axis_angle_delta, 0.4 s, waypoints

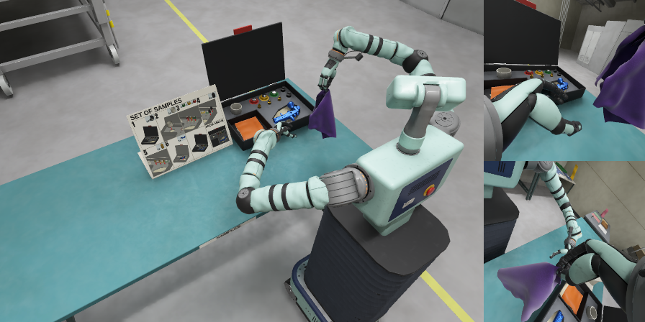R 475 -84 347, -7 -1 -100, -17 99 0, 0, tips 13 37 102, 19 46 104, 4 46 103. L 484 59 166, -26 -83 -50, -96 29 1, 47, tips 13 -9 104, 18 -70 105, 3 -69 105. Base. Camera -321 802 1180, 57 -34 -75, -52 -85 0

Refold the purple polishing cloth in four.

right position: -0.1 0.0 0.0; thumb: 0.2 1.0 -0.5; index: -0.1 -0.9 -0.4; middle: 0.0 -0.2 -0.1
left position: 1.3 -4.9 1.6; rotation: -0.16 0.07 -0.98 22.6; gripper: 4.3; thumb: 0.0 -0.3 0.0; index: 0.0 0.3 0.0; middle: 0.0 0.2 0.0
base: 0.0 0.0 0.0
